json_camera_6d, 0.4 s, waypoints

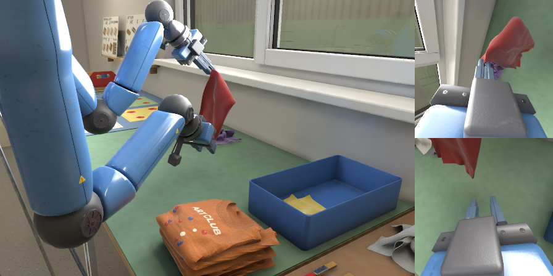R -3 25 925, 30 38 88, 92 13 -37, 30. L 5 -212 1018, 61 54 59, -54 82 -19, 2. Base. Camera 1209, 0 -95 -32
{"right": {"position": [-0.003, 0.025, 0.925], "rotation": [0.250, -0.917, 0.310, 0.921, 0.126, -0.370], "gripper": 0.030}, "left": {"position": [0.005, -0.212, 1.018], "rotation": [0.587, 0.198, -0.785, -0.537, 0.821, -0.194], "gripper": 0.002}, "base": [0.000, 0.000, 0.000]}

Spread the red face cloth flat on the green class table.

{"right": {"position": [-0.007, 0.022, 0.929], "rotation": [0.252, -0.923, 0.291, 0.914, 0.128, -0.386], "gripper": 0.030}, "left": {"position": [0.007, -0.214, 1.016], "rotation": [0.688, 0.023, -0.726, -0.405, 0.841, -0.358], "gripper": 0.001}, "base": [0.000, 0.000, 0.000]}
